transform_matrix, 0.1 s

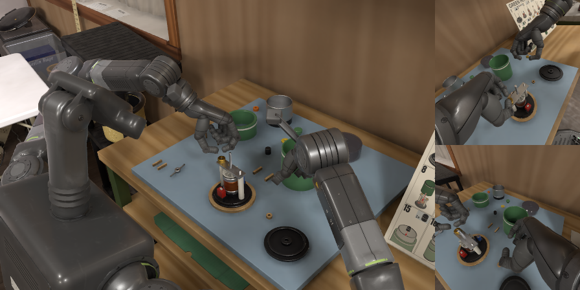R 484 -109 126, -20 49 -85, 96 28 -6, 13, tips 17 27 106, 18 67 108, 6 44 74, -10 40 66, -21 39 59. L 439 33 131, -17 -32 -93, -87 50 -1, 0, tips 17 -36 107, 19 -57 108, 6 -43 74, -10 -40 66, -22 -39 60. Base. Camera -84 -587 745, 52 62 -59, 74 -67 -6
right matrix: -0.205 0.959 -0.198 0.484 0.823 0.278 0.495 -0.109 0.529 -0.061 -0.846 0.126; gripper: 0.013; thumb: 0.017 0.027 0.106; index: 0.018 0.067 0.108; middle: 0.006 0.044 0.074; ring: -0.010 0.040 0.066; little: -0.021 0.039 0.059
left matrix: -0.469 -0.866 -0.172 0.439 -0.803 0.500 -0.324 0.033 0.367 -0.014 -0.930 0.131; gripper: 0.000; thumb: 0.017 -0.036 0.107; index: 0.019 -0.057 0.108; middle: 0.006 -0.043 0.074; ring: -0.010 -0.040 0.066; little: -0.022 -0.039 0.060
base: 0.000 0.000 0.000

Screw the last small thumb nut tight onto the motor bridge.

right matrix: -0.168 0.976 -0.142 0.512 0.899 0.210 0.384 -0.156 0.404 -0.063 -0.913 0.113; index: 0.017 0.066 0.107; ring: -0.010 0.040 0.065; little: -0.021 0.039 0.060
left matrix: -0.417 -0.879 -0.230 0.437 -0.749 0.476 -0.462 0.030 0.516 -0.020 -0.857 0.134; thumb: 0.018 -0.038 0.105; index: 0.019 -0.054 0.107; little: -0.021 -0.039 0.060
